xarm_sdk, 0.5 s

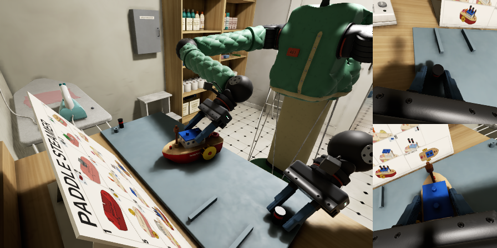R 913 54 989, 79 -14 -60, -18 -98 0, 63. L 915 365 930, 74 -20 -64, -26 -97 0, 35. Camera 1235 441 1300, -53 -70 -48, -80 60 1
right.set_servo_cartesian([912.9, 54.3, 988.7, -179.9, -53.4, -10.5])
right.set_gripper_position(484)
left.set_servo_cartesian([914.8, 364.5, 929.9, 179.6, -49.9, -14.6])
left.set_gripper_position(271)

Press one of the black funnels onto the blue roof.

right.set_servo_cartesian([909.4, 53.3, 992.0, -179.6, -53.2, -10.7])
left.set_servo_cartesian([917.4, 362.2, 927.7, 180.3, -49.8, -15.2])
left.set_gripper_position(1)
